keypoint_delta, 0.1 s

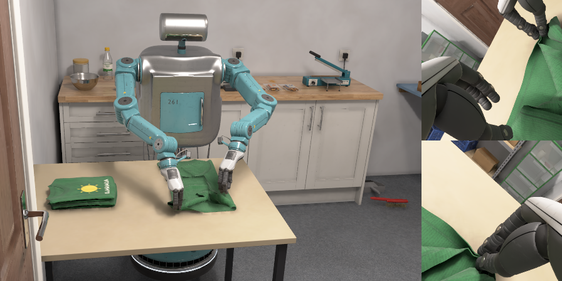R -77 827 1536, 8 100 2, 25 0 -97, 0, tips 14 35 126, 21 49 125, 4 48 126. L 93 780 1605, 1 99 -10, 38 9 92, 35, tips 15 -22 124, 21 -72 126, 4 -72 126. Base. Camera 856, 2 35 94, 100 -5 0

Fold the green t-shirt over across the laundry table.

R500500500t502518494i499491497m500495498 L484499516506500488500500501t500500500i500501500m500500500 B500500500
